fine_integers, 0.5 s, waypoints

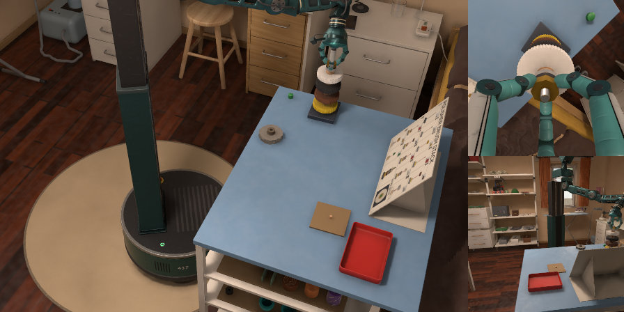R 635 12 246, 0 0 -100, 33 95 0, 29, tips 0 -23 152, 19 11 151, -21 12 151. Base. Camera 2 -1736 1545, 10 70 -70, 99 -14 1
63528,1221,24629,5186,30979,-56,2914,0,-2317,15158,1875,1082,15130,-2061,1190,15109,0,0,0

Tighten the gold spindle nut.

63568,1039,24894,3775,31199,22,3330,0,-2566,15188,2024,1161,15170,-2202,1264,15135,6,-1,-5
